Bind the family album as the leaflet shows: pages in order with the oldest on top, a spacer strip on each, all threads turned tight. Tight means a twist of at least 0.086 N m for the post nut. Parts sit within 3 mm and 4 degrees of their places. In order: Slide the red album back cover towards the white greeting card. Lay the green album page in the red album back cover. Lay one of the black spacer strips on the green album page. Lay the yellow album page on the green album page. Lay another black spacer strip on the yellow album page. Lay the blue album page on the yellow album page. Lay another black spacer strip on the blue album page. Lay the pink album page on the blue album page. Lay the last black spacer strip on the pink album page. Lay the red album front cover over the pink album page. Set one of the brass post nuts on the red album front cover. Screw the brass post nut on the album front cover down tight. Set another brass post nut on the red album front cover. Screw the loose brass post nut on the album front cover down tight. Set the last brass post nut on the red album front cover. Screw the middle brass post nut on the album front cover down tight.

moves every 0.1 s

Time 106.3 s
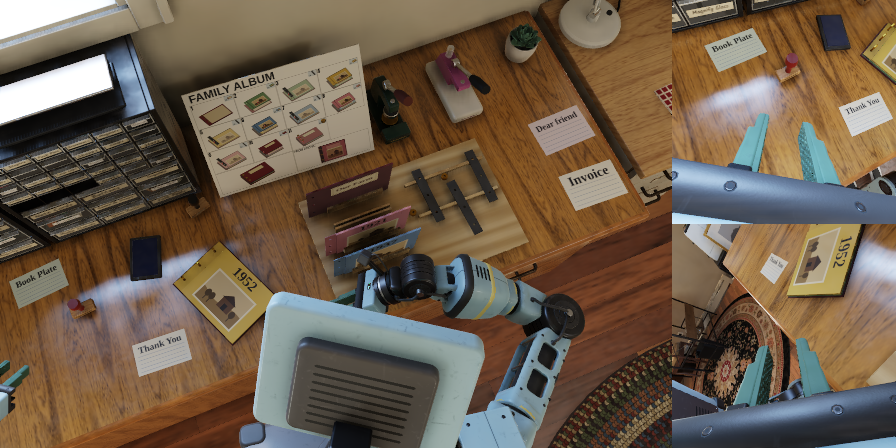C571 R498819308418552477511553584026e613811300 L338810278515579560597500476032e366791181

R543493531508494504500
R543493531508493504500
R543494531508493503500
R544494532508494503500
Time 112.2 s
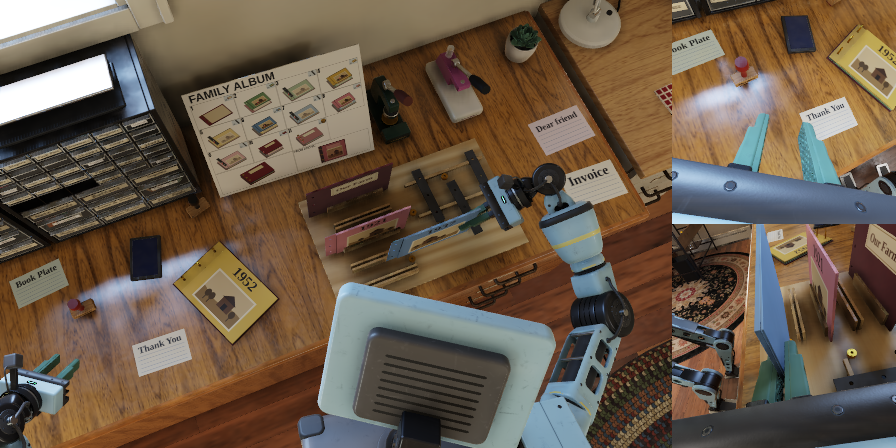C571 R572822357418548468463500593004e639812302 L365810281515579560597500476032e391791184

B497464501
B498462501
B498461501
B497461500
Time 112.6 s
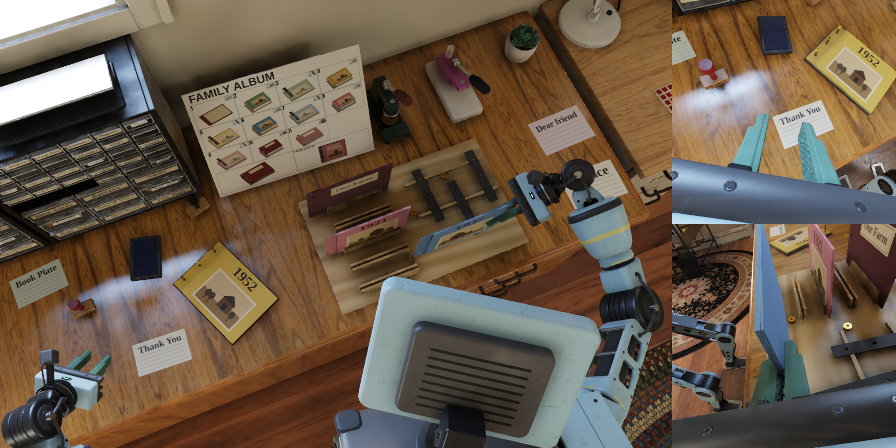C571 R587822359418548468463500593004e655812305 L381810283515579560597500476032e408791186

B497461500
B497461500
B497461501
B497461501
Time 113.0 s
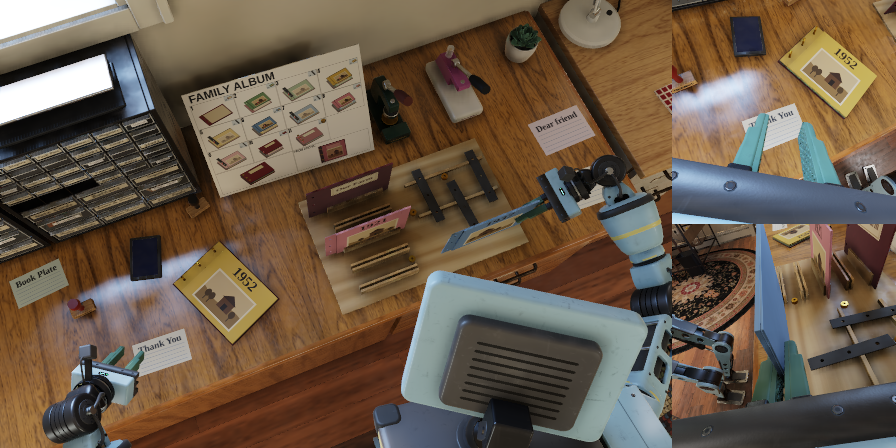C571 R604822361418548467463500593004e672812307 L397810285515579560597500476032e424791188

B497462500
B497464500
B497465500
B498467501
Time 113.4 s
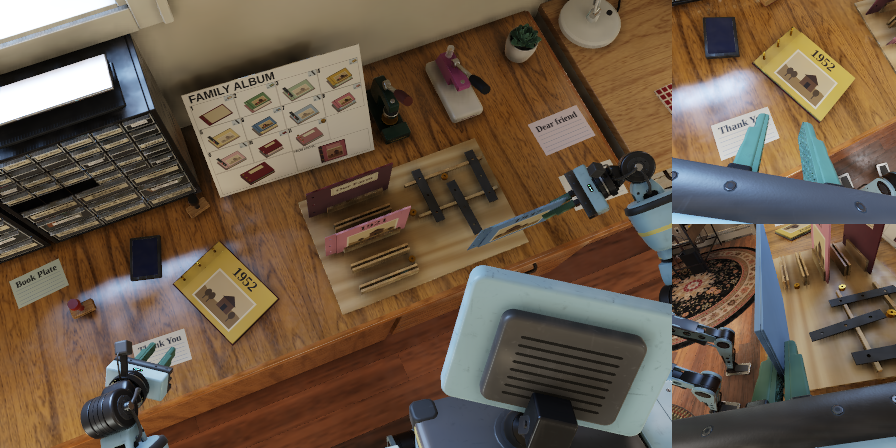C571 R620822363418548467463500593004e687812309 L413810287515579560597500476032e440791190

B498469501
B498471500
B498473500
B498476500
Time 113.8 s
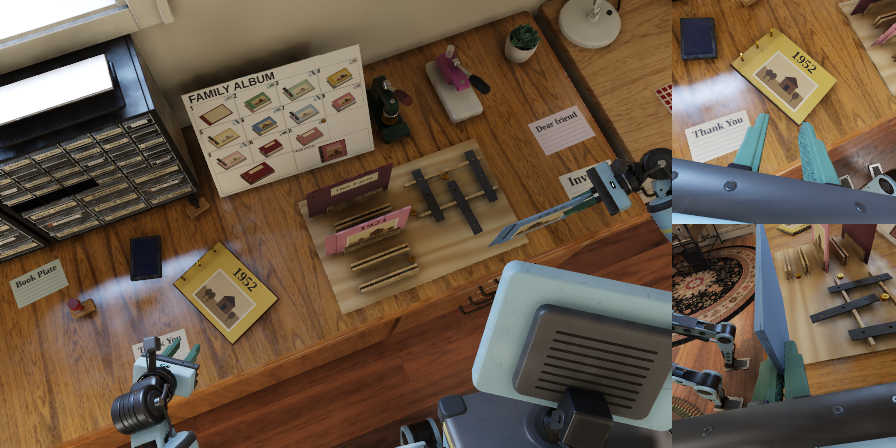C571 R632822365418548467463500593004e700812311 L425810289515579560597500477032e453791192

B498479501
B499483500
B499486500
B499489500
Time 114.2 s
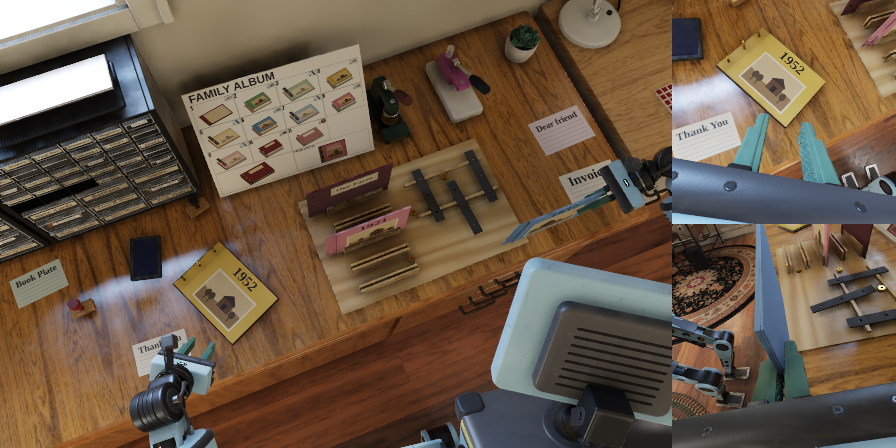C571 R638822366418548467463500593004e707812313 L432810290515579560597500477032e461791193

B499492500
B500495500
hold
hold
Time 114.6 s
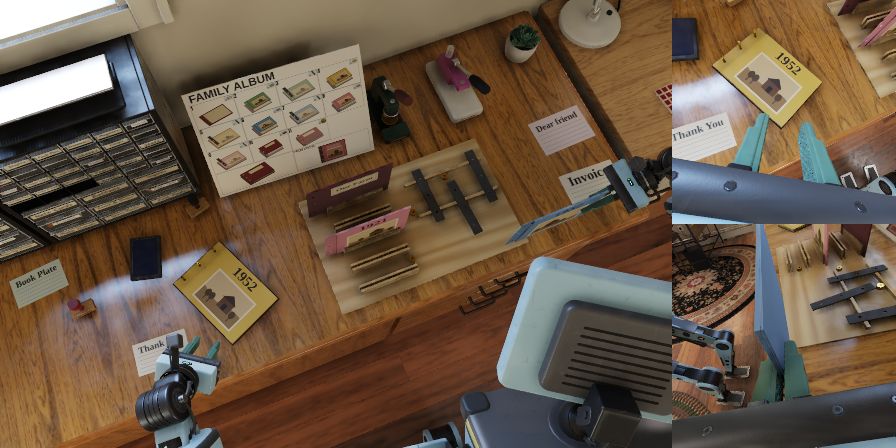C571 R640822366418548467463500593004e710812313 L434810290514579560597500477032e463791193

hold
hold
hold
hold
L514500502500498500504
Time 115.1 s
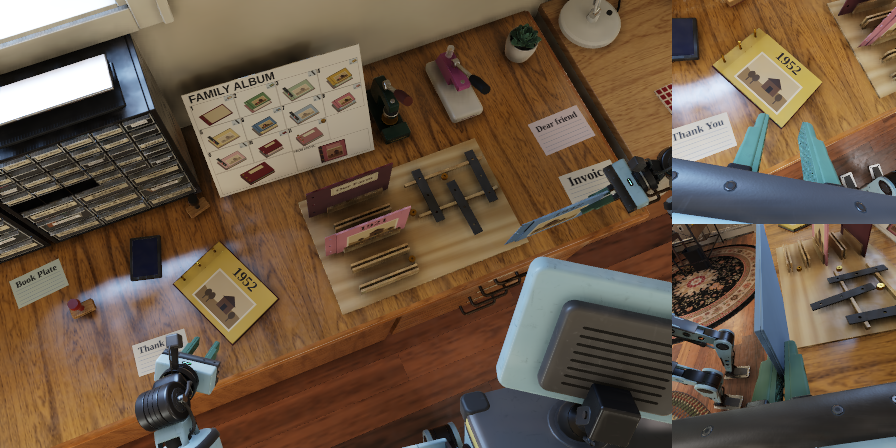C571 R640822366418548467463500593004e710812313 L434810290514579560597500477033e463791193

L530499503500496500500
L543498504499495500500
L551498507499494500500e505505489
L553498510500494500500e502503496
